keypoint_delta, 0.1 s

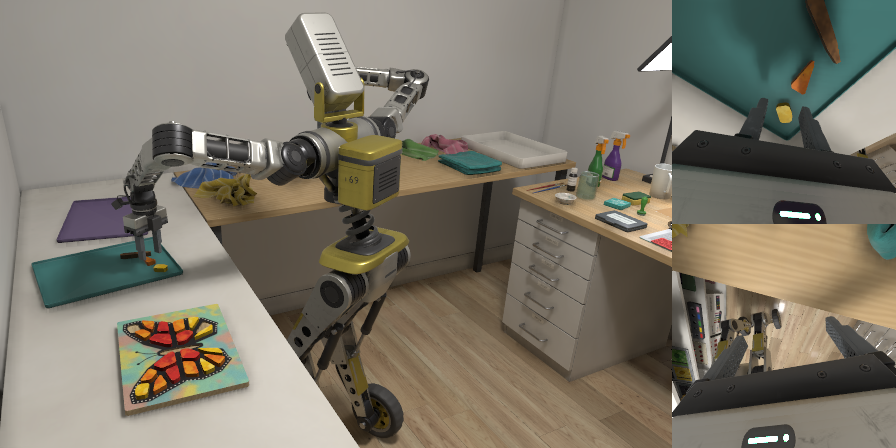R -10 493 1988, 0 100 0, 60 0 80, 110. L -507 692 1405, 0 100 0, 51 0 86, 44. Base. Camera 750, 1 39 92, 100 -1 0

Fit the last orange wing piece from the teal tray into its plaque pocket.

R500500500 L489506522499500503501500501 B500500500
